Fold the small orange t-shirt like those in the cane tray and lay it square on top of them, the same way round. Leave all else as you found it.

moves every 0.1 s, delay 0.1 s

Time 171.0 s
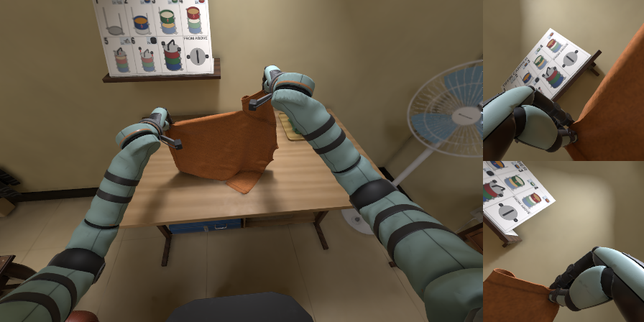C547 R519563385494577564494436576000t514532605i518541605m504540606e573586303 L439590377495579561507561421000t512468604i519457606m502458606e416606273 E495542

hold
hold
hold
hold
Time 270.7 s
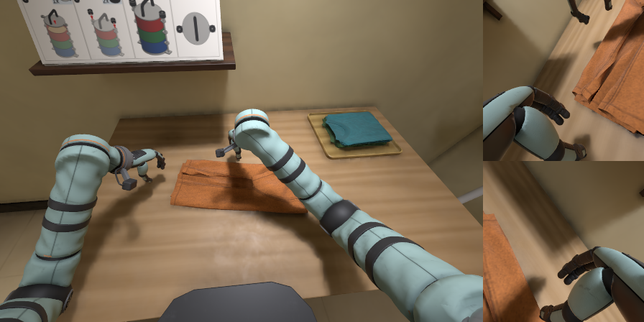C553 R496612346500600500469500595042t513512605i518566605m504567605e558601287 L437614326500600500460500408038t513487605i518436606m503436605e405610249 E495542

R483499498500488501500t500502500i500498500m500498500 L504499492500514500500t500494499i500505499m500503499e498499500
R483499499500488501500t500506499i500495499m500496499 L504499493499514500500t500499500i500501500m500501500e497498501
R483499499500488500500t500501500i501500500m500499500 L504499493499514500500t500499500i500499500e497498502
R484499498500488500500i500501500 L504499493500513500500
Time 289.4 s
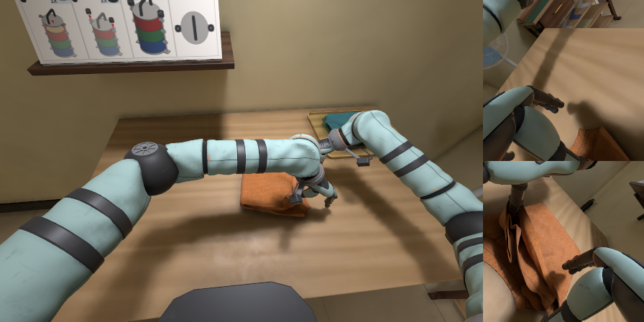C553 R552618337491600501401491507080t512490603i518586605m503590606e611585272 L551618305491600501401491507080t512511603i518412605m503410605e461565294 E495542

R500489499500500496500 L500488498500500496500
R499489499500500497500 L499489498500500496500
R497489499501500497500 L497489499501500497500
R495489499502500498500 L495490499502500498500e493494503
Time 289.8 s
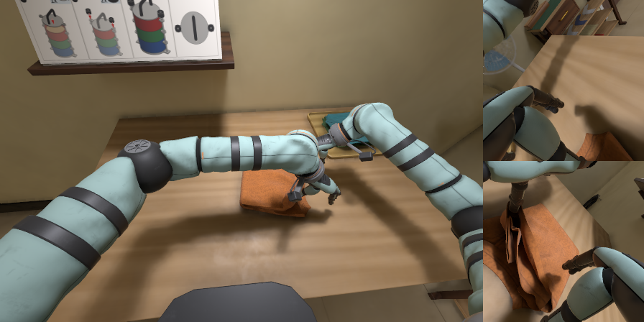C553 R553614337497600501400496507080t512490603i518586605m503590606e612581274 L551614305496600501400496507080t512511603i518412605m503410605e458564295 E495542

R491489500503500498500 L491490500502500498500
R488490500503500498500 L488490500503500498500
R485490500503500499500 L485490500503500498500
R484491500503500499500 L484491500503500499500
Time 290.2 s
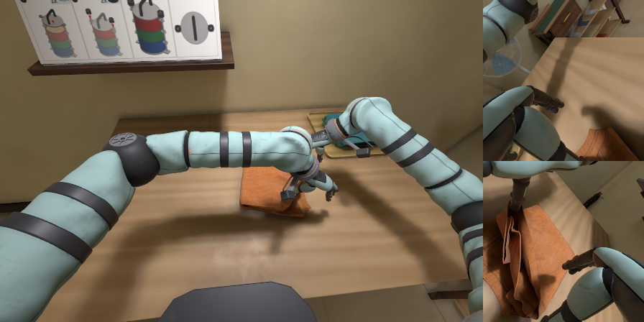C553 R549610337500600505400499507080t512490603i518586605m503590606e612579276 L547610306499600505400499507080t512511603i518412605m503410605e453562297 E495542

R489494500 L490494500
hold
R500498499
hold
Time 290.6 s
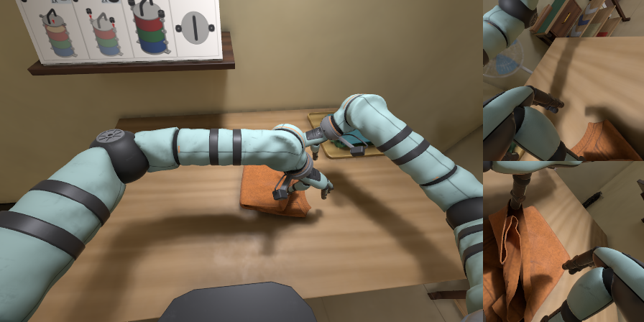C553 R546609338500600507400500507080t512490603i518586605m503590606e611579278 L544609306500600507400500507080t512511603i518412605m503410605e449561298 E495542

hold
hold
hold
L503500499
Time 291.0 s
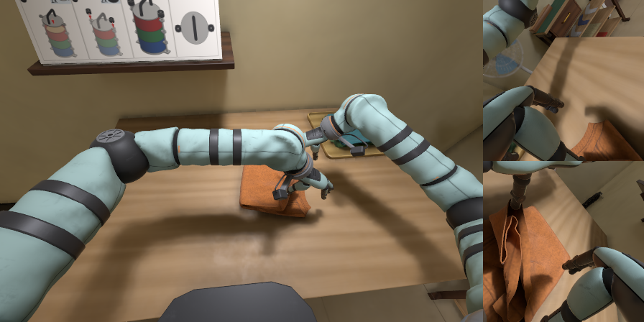C553 R545608338500600507400500507080t512490603i518586605m503590606e611579278 L544609306500600507400499507080t512511603i518412605m503410605e449561298 E495542

L509503498500499500500
L511504498499499501500
L510503499499499501500
L509503498500499501500
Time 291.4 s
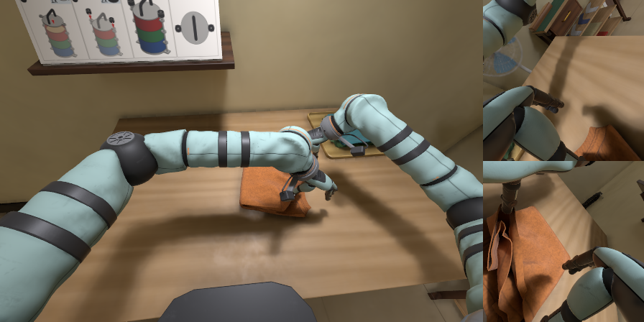C553 R546608338500600507400500507080t512490603i518586605m503590606e611579278 L548610306499600506400498506080t512511603i518412605m503410605e452561297 E495542

L509504498500499501500
L509504498500499501500
L509504498500498501500
L508505499
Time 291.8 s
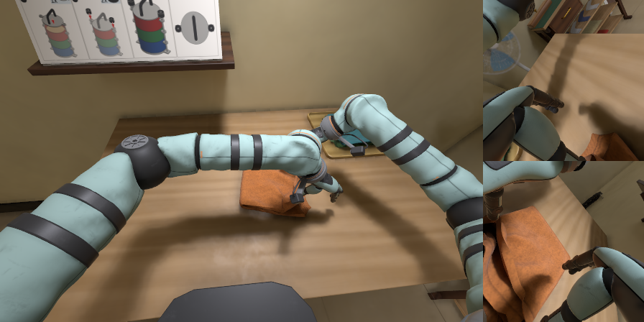C553 R545608338500600507400500507080t512490603i518586605m503590606e611579278 L552613306497600505400497504080t512511603i518412605m503410605e458562296 E495542

L507505498500499500500
L507505498
L507505498500499500500
L507505498500499501500e511500496
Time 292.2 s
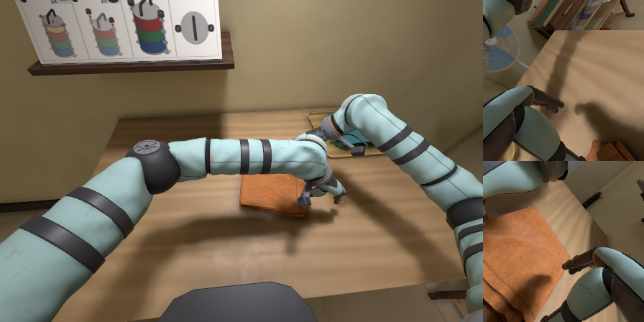C553 R545608338500600507400500507080t512490603i518586605m503590606e610579278 L556616306496600505400496502080t512511603i518412605m503410605e462563294 E495542

L507506498e511498497
L506506498499499500500e510498497
L506506498499499500500e510499496
L505506499500499500500e510499496
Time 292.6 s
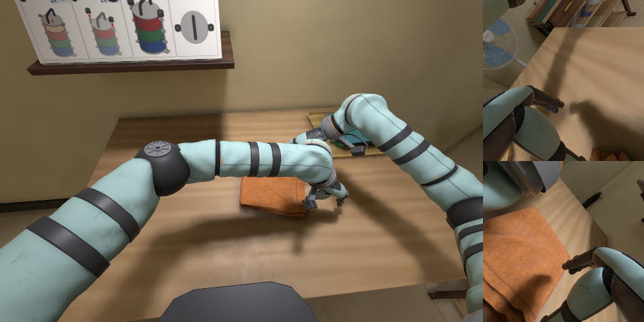C553 R545608338500600507400500507080t512490603i518586605m503590606e610579278 L559619305495600503400495501080t512511603i518412605m503410605e467563293 E495542

L504506498500499500500e509500496
L502503498e506500497
Le503501499
hold
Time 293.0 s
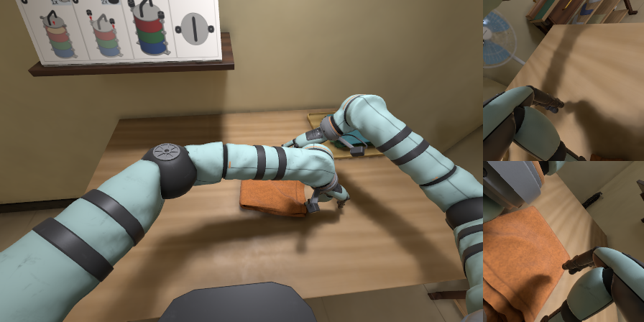C553 R545609338500600507400500507080t512490603i518586605m503590606e610579278 L561622305495600503400495500080t512511603i518412605m503410605e470562292 E495542

L499498499
hold
hold
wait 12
Rt500505501i500497500m500495499 L500494499501500499500t500490502i500505501m500505500
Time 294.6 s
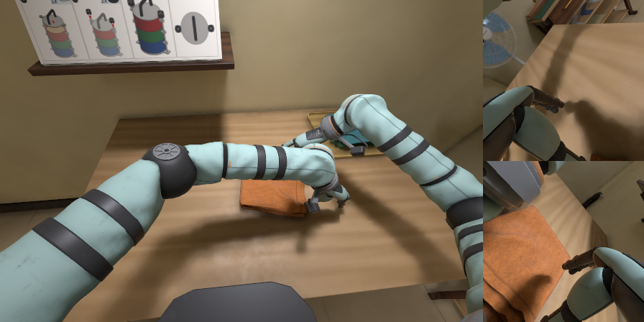C553 R545609338500600507400500507080t512490603i518586605m503590606e610579278 L561622305495600503400495500080t512511603i518412605m503410605e470562292 E495542

R499498499501500499500t500510501i500491500m500489499 L500489499t500484502i500511501m500511500e500491502
Rt500513501i500491500m500489500 L500488499501501499500t500484501i500511500m500512500
R498498499501500500500t500513500m500488500 L499489499502501498500t500488500m500512500
Rt500512500i500493499m500488500 L499489499502501498500t500490500i500506499m500512500
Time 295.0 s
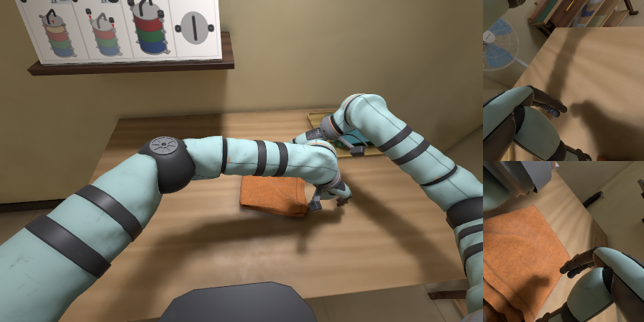C553 R545608338501600508400500507065t512500605i518576606m503579605e610579278 L562618305496600505400496501060t513496605i518424606m503421605e470559292 E495542

R498499499501500500500t500511500i500491499m500488500 L498490499502501499500t500494500i500510500m500512500
R497498499503500500500t500506500i500491500m500495500 L495491499503501499500t500495500i500501500m500499500
R495498499504500500500t500504500i500496500m500495500 L491491499504501499500t500491499i500503500m500499500
R493498500504501499500m500499500 L485491499504501499500t500498500i500503500m500503500
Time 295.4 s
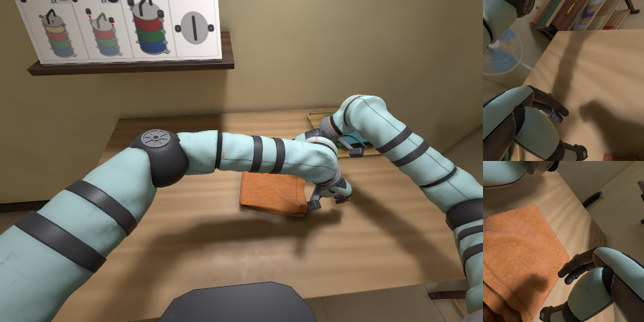C553 R544608338501599511400500507043t512511605i518567605m503568605e610579278 L560615305498600509400498502045t513488605i518430606m503430605e467557294 E495542

R491498500505501499500t501507500i500497500m500497500 L480491500504501499500i500503500m500504500
R489498500505500500500t501500500i500499500m500499500 L476492500504501499500t501496499i500506499m500506499
R489499500505500500500t500505500i500495500m500497500 L474493500505501499500t500502500i500502500m500502500
R488499500505501499500t500498500i500501500m501500500 L474494500505501500500t500502500
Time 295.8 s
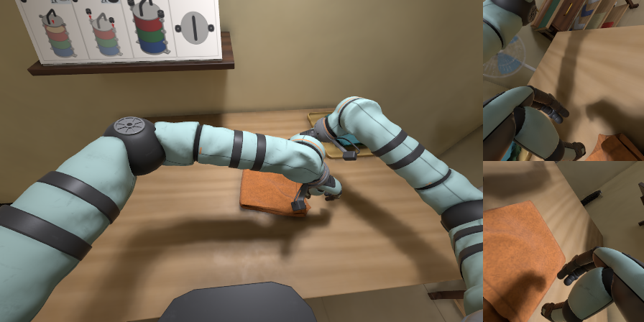C553 R541608339501598518400500508038t513515605i518565606m503566605e609581278 L552611306500599516400500504037t513484604i517435605m504434605e458553297 E495542

R487499500505501500500i500501500 L474496500504501500500
R486499500505500500500m500501500 L474498500504501500500
R485500500505500499500e490510503 L474499501505502500500
R481500499505501499500 L473499501505501500500
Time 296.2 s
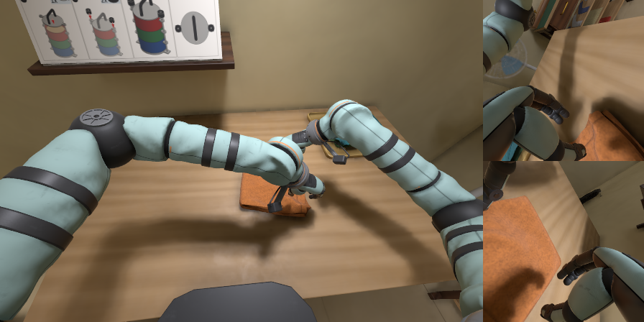C553 R535609339502597525400500509039t513514605i518565606m504565605e607583279 L541610307501597523400500505039t513487604i517435606m504434605e447551299 E495542

R479501499505501500500 L472500501505501500500
R478501499505500500500 L471500502505501500500e474498499
R477501499505500499500 L471500502505501500500e473498498
R477502499505501499500 L472501502506501500500
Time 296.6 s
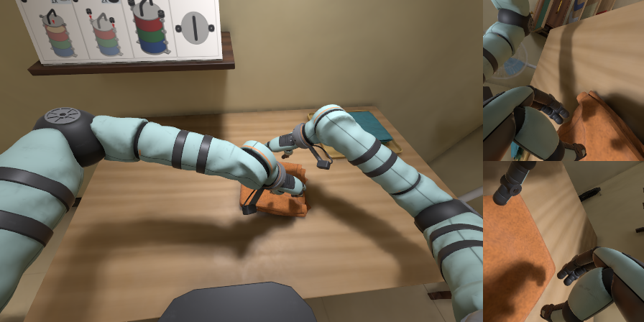C553 R527610340503595532400500510039t513513605i518565606m503566605e602587281 L529611309502595531400500507040t513487604i517435606m504434605e435551299 E495542

R479502499505501500500 L474501502506501500500
R481502499505500500500 L477501501505501500500
R483502498505500500500 L479501500505501500500
R485502498505500499500 L481501500504500500500
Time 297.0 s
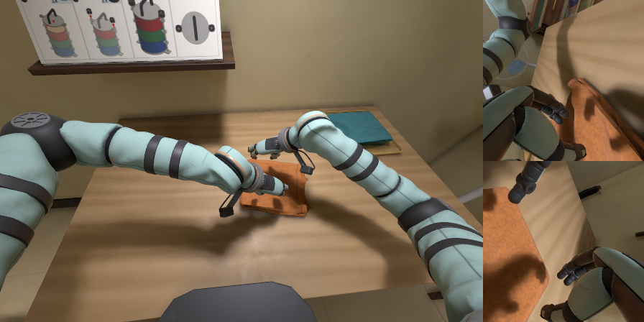C553 R518611340504592539401500511039t513513605i518565606m503566605e597591283 L518612310503592539400500509040t513487604i517435606m504434605e424552297 E495542

R487502499504500499500 L483502500503500500500
R488503499503500500500 L485502501503501500500
R488503498503500500500 L485503501503501500500
R489503499503500500500 L486503500503500500500
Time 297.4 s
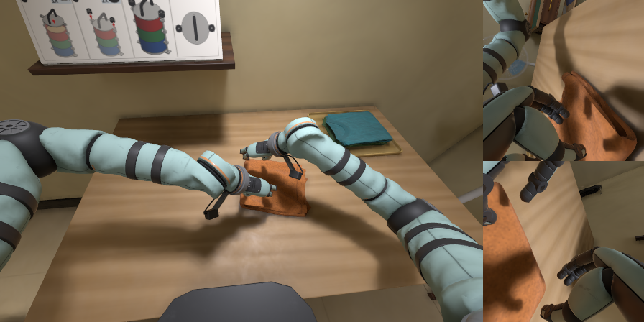C553 R512613340505590543401500511039t513513605i518565606m503566605e592593283 L511613311504590543400500509040t513487604i517435606m504434605e416554295 E495542

R490503499503500500500 L487504499503500500500
R491504499503500500500 L488504500502500500500
R492504498503500500500 L490504500502501500500
R494505498503500499500 L491505499503501500500
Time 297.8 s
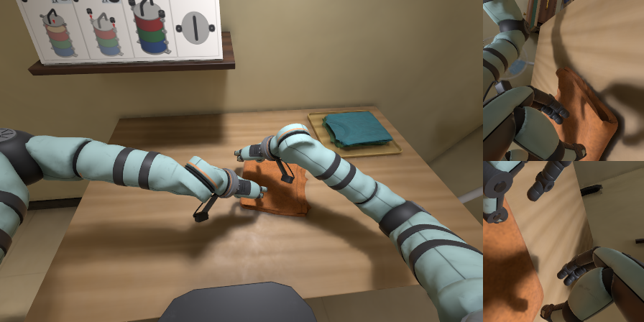C553 R508615340505588547401500511039t513513605i518565606m503566605e589596283 L505615311504588547400500510040t513487604i517435606m504434605e411556293 E495542

R495504499 L493505499503500499500
R497502499501500500500 L496503499
hold
hold
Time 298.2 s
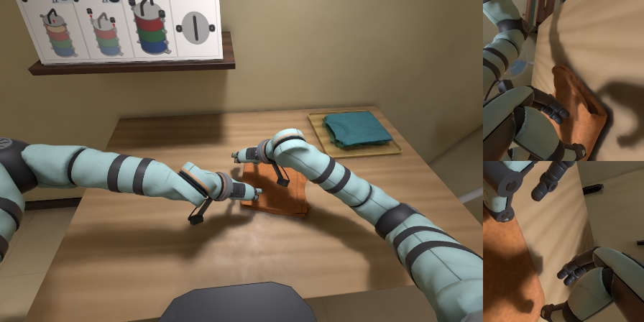C553 R507617340506587550401500511039t513513605i518565606m503566605e587598282 L503617311505587549401500510040t513487604i517435606m504434605e408559291 E495542

hold
hold
hold
R500499499
L501499499
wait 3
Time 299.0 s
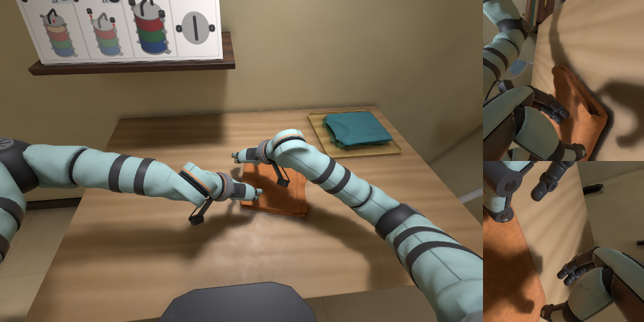C553 R507617340506587550401500511039t513513605i518565606m503566605e587598282 L503618311505587549401500510040t513487604i517435606m504434605e408559291 E495542

R499503499500500498500 L499502500500500498500
R498507500500499496500 L498507500500500497500
R497508500500499495500e492503502 L498508500500499496500
R498507500500499495500 L499508500500499495500
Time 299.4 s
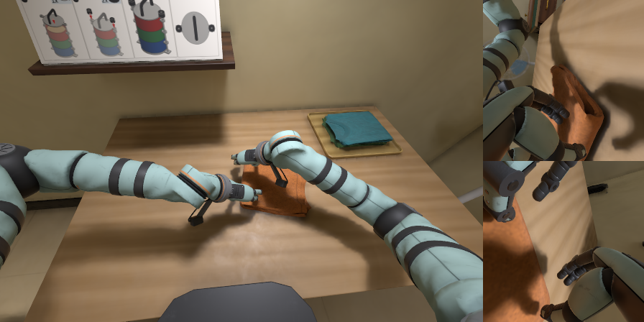C553 R506620341508586550401504510039t513513605i518565606m503566605e586598283 L503620312508587549401503510040t513487604i517435606m504434605e407561290 E495542

R498507500500499496500 L499507500500499495500
R498506500500499496500 L500506500500499496500
R500505499500500497500 L500506499500500497500
R500505499 L500506499
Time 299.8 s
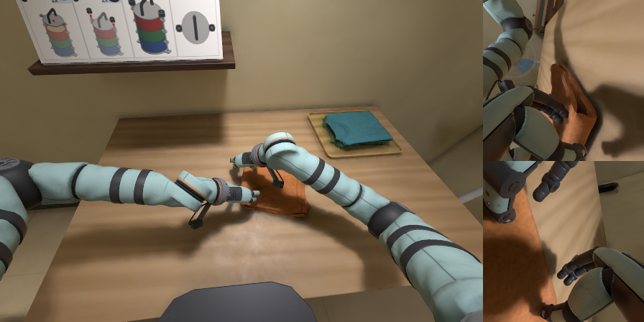C553 R506623341513586549401510509039t513513605i518565606m503566605e584599283 L503623312513586549401510508040t513487604i517435606m504434605e405567287 E495542

R500505499 L500505499
R500504499500500499500 L500505499
R500504499 L500505499500500499500
R500504499 L500504499
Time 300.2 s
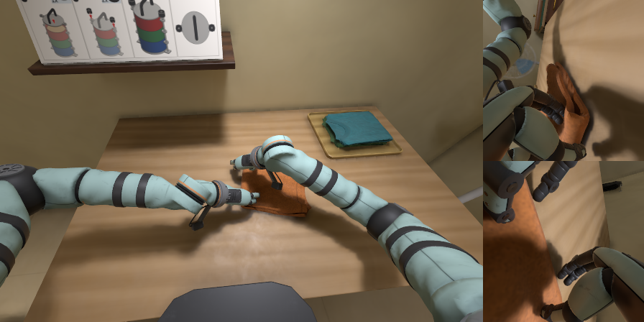C553 R506626341515586549401512509039t513513605i518565606m503566605e583599283 L503626312514586549401511509040t513487604i517435606m504434605e404570286 E495542

R500504499 L500503499
R500503499 L500503499
hold
R500501499499500499500 Li501500500
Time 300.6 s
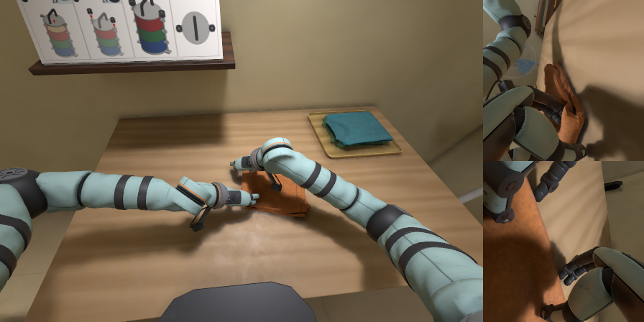C553 R506628341515586549401512509040t513513605i517565605m503566605e583600283 L503628312515586549401512509039t513487604i517435605m504434605e404572285 E495542

hold
Ri501501500
R501501500500500500500t500503500i501497500m500497500 Lt500497500i501503500m500503500
R502501499t500506500i501495500m500495500 L501501499t500495500i501505500m500505500
R503501499500500500500m500495500 L502501499m500505500
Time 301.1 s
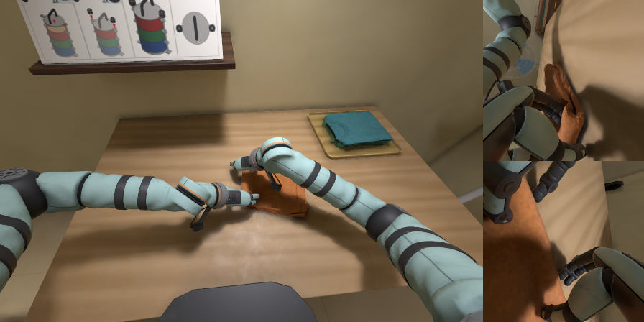C553 R506628341515586549401512509039t512513605i517564605m503565605e583600283 L503628312515586549401512509039t513486604i517435605m504435605e404572285 E495542

R504501499500500501500i501495500m500495500 L503501499500500502500t500496500i501505500m500505500
R504501500500500501500t501505500i501495500m500495500 L503502499t500496500i501505500m500505500
R504501500500500501500i501495500m500495500 L502502499500500502500t500496500i501505500m500505500
R504501499500500501500t501505500i500495500m500495500 L502502499500500502500t500496500i501505500m500505500
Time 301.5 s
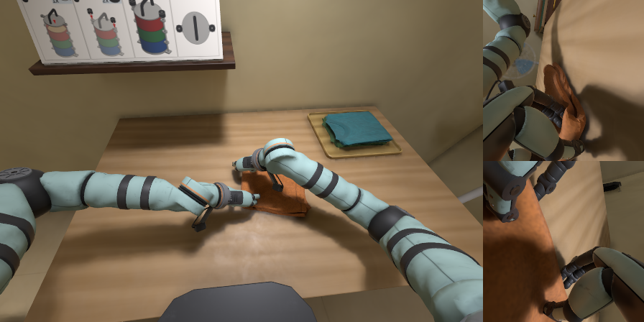C553 R506628341513586549401510509028t512518605i517560605m503559605e584600282 L504628312514586549401511509028t513481605i517439605m504441605e406572286 E495542

R503501499500500501500t501505500i500495500m500495500 L502502500500500502500t500496500i501505500m500505500
R503501500500500501500t501505500i500495500m500495500 L502502500500500503500t500495500i501505500m500505500
R504501500500500501500t501505500i500494500m500495500 L502502499i501505500m500505500
R504501500500500501500t501506500i500494500m500495500 L503503499t500495500i501505500m500505500
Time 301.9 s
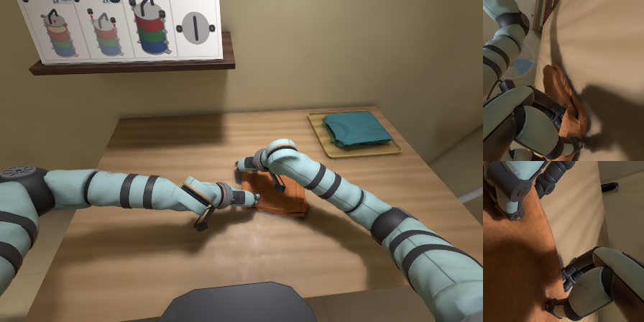C553 R508628341512586549401508509019t512522605i517555606m503553605e586600281 L505628312512586549401509509019t513477605i517443605m504447605e407572287 E495542

R504501500500500501500t501506500i500493500m500495500 L503503500500500502500t500495500i501505500m500505500
R504501500500500501500t501507500i500493500m500494500 L502503500500500503500t500494500i501505500m500506500
R504501500500500501500t502507499i500492499m500494499 L502503499t501493499i501499500m500506499
R504501500500500501500i500490498m500493499 L502503499499500502500t501492499m500506499
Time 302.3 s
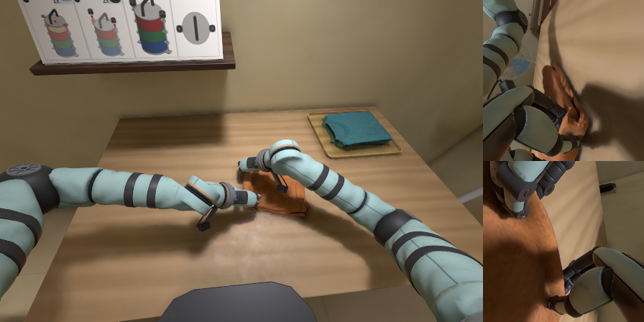C553 R509628341510586550401507509011t511526605i517551607m503548606e587601280 L507628312511586550401507509012t511475605i517448605m504452606e409572288 E495542

R503501500500500501500t502503499i500492498m500493499 L501503500499500502500t502496499m500507499
Ri500496499m500493499
Rm500493499 L500503499t502495499m500503499
Rt503511498i500493498m501497498 Lt502488497i500501500m500503498
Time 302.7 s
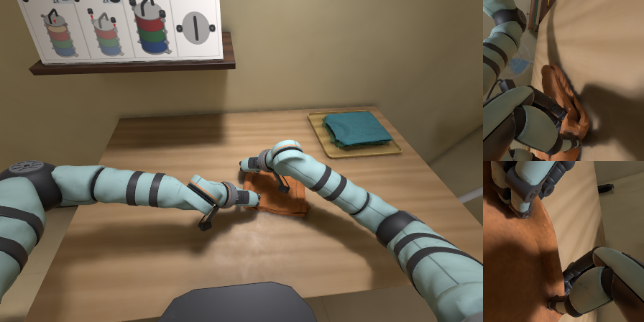C553 R509628341509586550401505509008t510525605i518547606m503544607e588601279 L507628312510587549401506509010t511475606i517448604m503456607e410571289 E495542

Rt503518495i499489496m501495496 Lt502482495i500505499m501505497
Rt504523492i499485494m501494495 Lt503478493i500508498m501507496
Rt504521493m501493496
Ri498488495 Lm500508496
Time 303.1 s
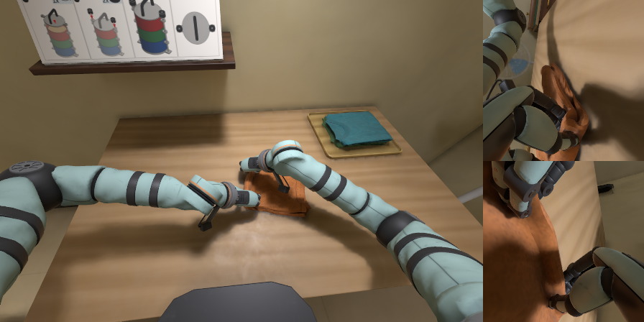C553 R509628341509586550401505509004t510527605i518544606m503544606e588601280 L507628312510586549401506509006t511471605i517449604m504455607e410571289 E495542

hold
Lm500509496
Lt504481493i500507498
hold
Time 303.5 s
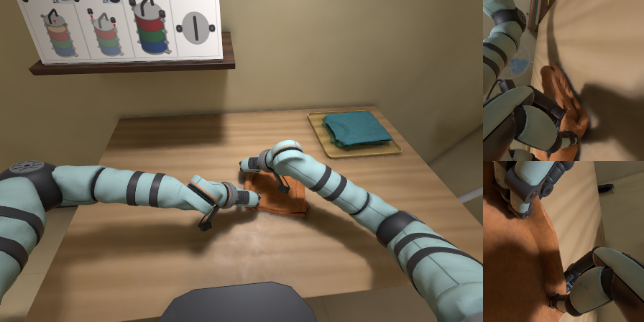C553 R509628341509586550401505509004t510528605i517543605m504545606e588601279 L507628312510587549401506509005t511471605i517451604m503455606e410571289 E495542

hold
R501498500 L500500499500500501500
R502495500 L500497499
R502493501500500501500 L501494499500500501500t504481493
R502492500 L501492499
R501491499500500501500 L502491499500500501500
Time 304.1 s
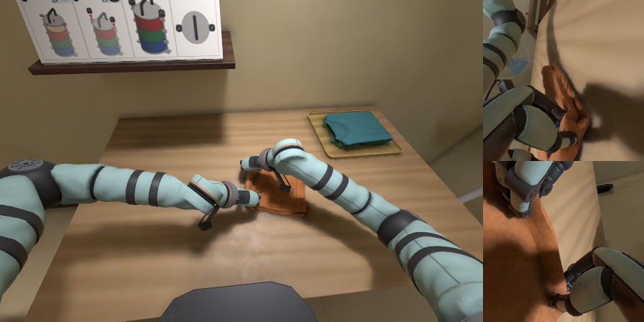C553 R510626340509586550401505509004t510528605i517543605m504545606e589600279 L507626312509587549401505509004t511470605i517452604m503455607e410570289 E495542

R501490498 L502491499
R502489499500500501500 L502490498500500502500
R503490499500500502500 L502490498
R503490499 L503490499500500502500
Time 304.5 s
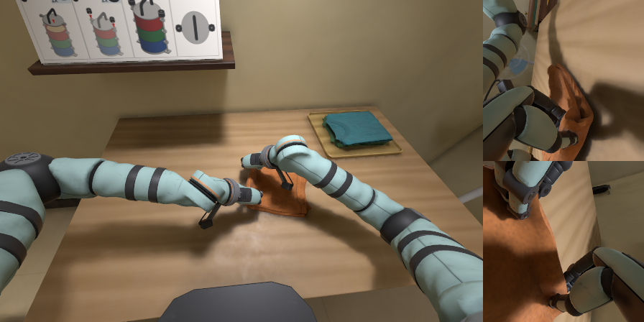C553 R511623340507587550400504509003t510528605i517543605m504545606e590598280 L508623312507587549400503509004t511470605i517452604m503455607e411567290 E495542

R503490499500500501500 L503490499
R504489499500500502500 L504489498501500501500
R504489498 L504489498501500501500
L502493499500500501500
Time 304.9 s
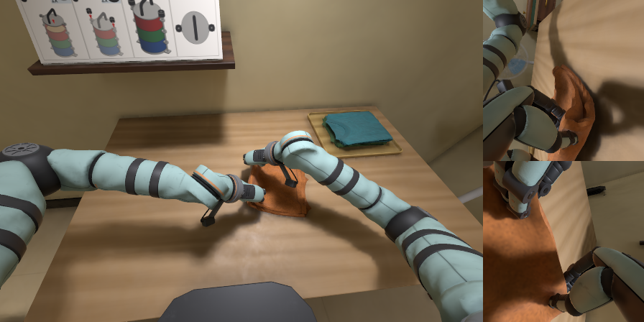C553 R512619340505587549400501509003t510528605i517543605m504545606e592597280 L509619311505587550400501509004t511470605i517452604m503455607e413563292 E495542

R500497499 L501497499
hold
hold
hold
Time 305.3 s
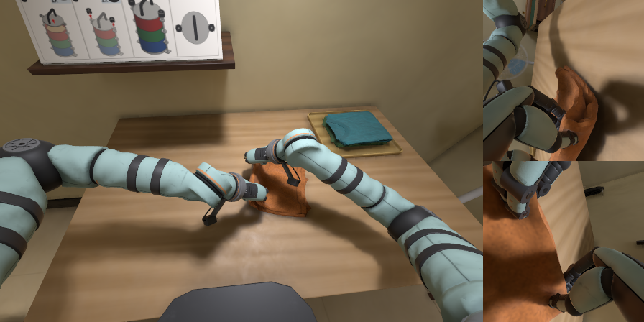C553 R513617340505587550400500509003t510528605i517543605m504545606e593596280 L510618311504587549400500509004t511470605i517452604m503455607e414562293 E495542

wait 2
R502493499 L501493498500499500500
R505488498 L504487498
R506486498 L506485498
R505486498501499500500e503496501 L506486498
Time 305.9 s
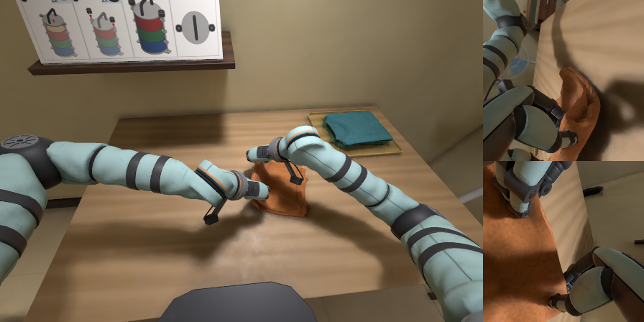C553 R514614340505587549400500509003t510528605i517543605m504545606e594595281 L511614311504587549400500508004t511470605i517452604m503455607e415560293 E495542

R505485499 L506486498
R506485499 L506486498500499500500
R506486499 L506486498
R506486499 L506485499
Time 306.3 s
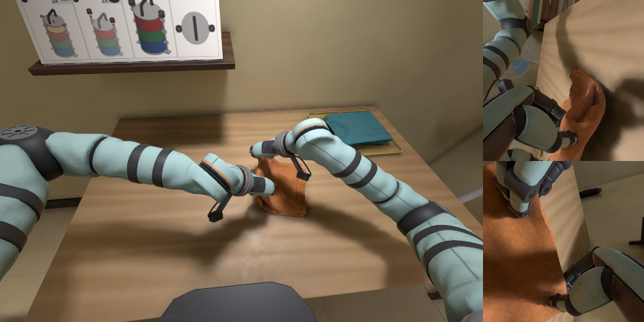C553 R517609340504586550400500508003t510528605i517543605m504545606e596592281 L514609311503587549400500507004t511470605i517452604m503455607e418556295 E495542

R507485499 L507485499
R506485498500499500500 L507486498
R507485498 L507486498500499500500
R507485499500499500500 L508485498
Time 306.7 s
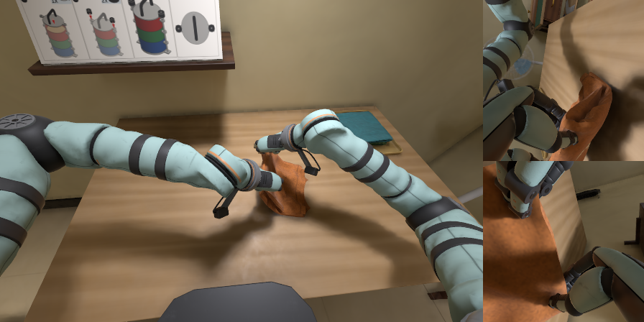C553 R520603339504586550400500507003t510528605i517543605m504545606e599588282 L517603311503587549400500507004t511470605i517452604m503455607e420552296 E495542

R508485499 L509484498500499500500e510487503
R508485498500499500500 L509484499e510487503
R509485498 L509485499501499500500e510489502
R508484499500499500500 L509485498
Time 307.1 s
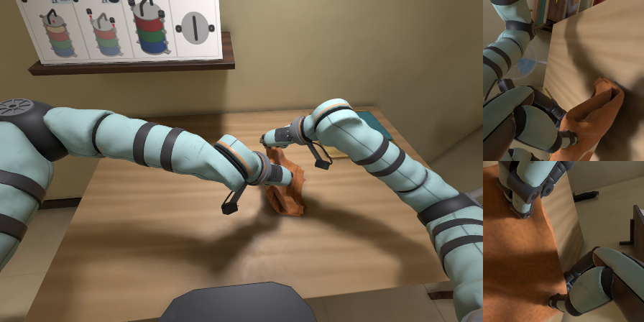C553 R523597339503586550400500506003t510528605i517543605m504545606e603584283 L521597311502587550400499506004t511470605i517452604m503455607e425547298 E495542

R508484499 L509484498500499499500
R508485499499499500500 L509485499
R508485500 L509486500500499500500
R508486500500499500500 L509486499
